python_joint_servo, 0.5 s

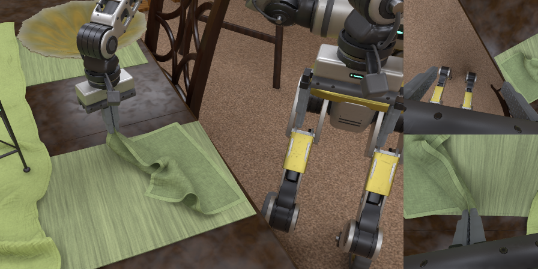R joints -28 122 1 87 123 -64 -61, 405 -505 85, 0 0 -100, 84 -54 0, 2. L joints 121 -2 -100 58 122 -98 60, 464 -44 271, 0 0 -100, 0 -100 0, 110. Torso joints 285. Camera 987 -70 670, -71 -27 -66, -36 93 1
right.servo_j([-0.483, 2.124, 0.009, 1.512, 2.146, -1.125, -1.056])
right.gripper.move(0.002)
left.servo_j([2.119, -0.037, -1.744, 1.010, 2.135, -1.708, 1.040])
left.gripper.move(0.110)
torso.move(0.285)

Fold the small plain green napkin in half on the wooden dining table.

right.servo_j([-0.120, 2.069, -0.266, 1.866, 1.986, -1.085, -1.171])
right.gripper.move(0.000)
